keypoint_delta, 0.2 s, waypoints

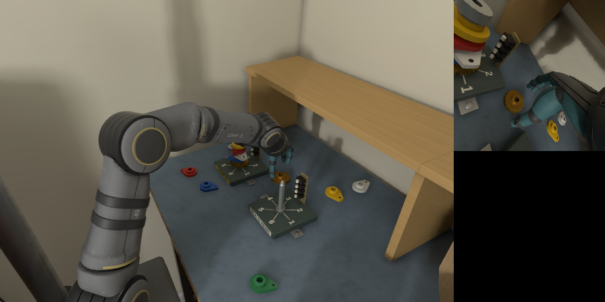R 127 528 702, 4 100 4, 58 -5 81, 68, tips 13 -1 105, 20 79 106, 5 79 105. Base. Camera 584, -2 55 83, 100 4 0

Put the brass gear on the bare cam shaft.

R507519508489497499496505482t500500500i500500500m500500500 B500500500
